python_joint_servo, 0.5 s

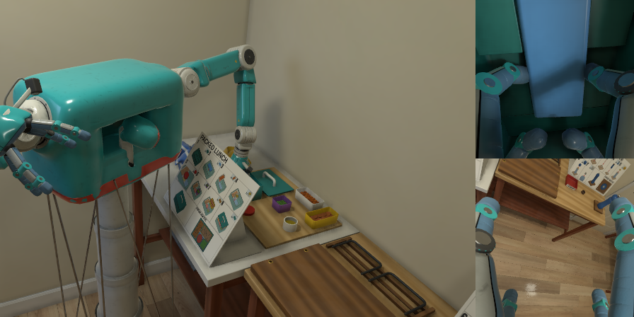R joints 22 71 42 130 -69 98 -76, 317 -351 530, 57 52 -63, 65 -76 -5, 126, tips 0 -73 123, 72 0 123, 0 72 123, -72 0 123. L joints 19 102 -87 119 -111 29 -42, 118 518 39, -12 -6 -99, 28 -96 3, 50, tips 0 44 123, 39 0 123, 0 -20 91, -19 0 91. Torso joints 618. Base. Camera 891 -693 879, -48 75 -46, 82 57 9
right.servo_j([0.376, 1.237, 0.733, 2.261, -1.204, 1.713, -1.319])
right.gripper.move(0.126)
right.move_thumb(0.000, -0.073, 0.123)
right.move_index(0.072, 0.000, 0.123)
right.move_middle(0.000, 0.072, 0.123)
right.move_ring(-0.072, 0.000, 0.123)
left.servo_j([0.334, 1.779, -1.520, 2.077, -1.932, 0.512, -0.736])
left.gripper.move(0.050)
left.move_thumb(0.000, 0.044, 0.123)
left.move_index(0.039, 0.000, 0.123)
left.move_middle(0.000, -0.020, 0.091)
left.move_ring(-0.019, 0.000, 0.091)
torso.move(0.618)
base.move(0.000, 0.000, 0.000)

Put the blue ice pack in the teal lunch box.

right.servo_j([0.378, 1.239, 0.731, 2.261, -1.204, 1.712, -1.318])
left.servo_j([0.364, 1.750, -1.583, 2.116, -2.260, 0.535, -0.420])
left.gripper.move(0.035)
left.move_thumb(0.000, 0.038, 0.122)
left.move_index(0.031, 0.000, 0.122)
left.move_middle(0.000, -0.019, 0.090)
